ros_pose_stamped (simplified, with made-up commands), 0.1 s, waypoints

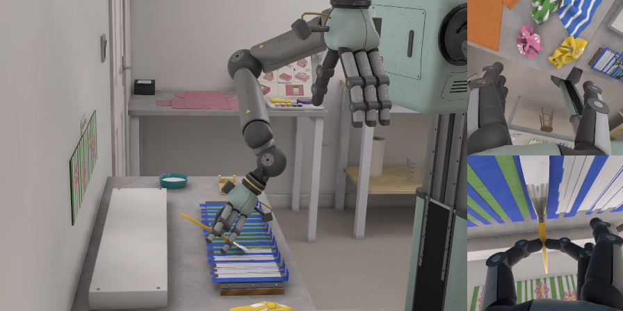R 504 -182 73, 61 -11 -79, 25 97 6, 2, tips 0 -13 129, 23 78 145, 0 7 130, -23 77 145. L 548 424 527, 0 0 -100, 0 -100 0, 126, tips 0 76 145, 23 -74 147, 0 -74 147, -23 -74 147. Base. Camera 1093 1246 720, -39 -88 -27, -92 40 3
right_pose: {position: {x: 0.5038, y: -0.1819, z: 0.0730}, orientation: {x: 0.132, y: 0.936, z: -0.012, w: 0.327}}
right_gripper: {position: 0.0020}
right_thumb: {thumb_x: 0.0000, thumb_y: -0.0127, thumb_z: 0.1292}
right_index: {index_x: 0.0230, index_y: 0.0780, index_z: 0.1449}
right_middle: {middle_x: 0.0000, middle_y: 0.0069, middle_z: 0.1302}
right_ring: {ring_x: -0.0230, ring_y: 0.0774, ring_z: 0.1448}
left_pose: {position: {x: 0.5476, y: 0.4241, z: 0.5274}, orientation: {x: 1.000, y: -0.001, z: -0.001, w: 0.000}}
left_gripper: {position: 0.1261}
left_thumb: {thumb_x: 0.0000, thumb_y: 0.0757, thumb_z: 0.1449}
left_index: {index_x: 0.0230, index_y: -0.0741, index_z: 0.1465}
left_middle: {middle_x: 0.0000, middle_y: -0.0741, middle_z: 0.1465}
left_ring: {ring_x: -0.0230, ring_y: -0.0741, ring_z: 0.1465}
base: {forward: 0.0000, left: 0.0000, turn_left: 0.000}

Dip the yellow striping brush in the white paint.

right_pose: {position: {x: 0.5635, y: -0.2000, z: 0.0740}, orientation: {x: 0.132, y: 0.936, z: -0.013, w: 0.327}}
right_gripper: {position: 0.0007}
right_thumb: {thumb_x: 0.0000, thumb_y: -0.0046, thumb_z: 0.1238}
right_index: {index_x: 0.0230, index_y: 0.0790, index_z: 0.1450}
right_middle: {middle_x: 0.0000, middle_y: -0.0080, middle_z: 0.1189}
left_pose: {position: {x: 0.5477, y: 0.4241, z: 0.5274}, orientation: {x: 1.000, y: -0.001, z: 0.000, w: 0.000}}
base: {forward: 0.0002, left: -0.0004, turn_left: 0.000}
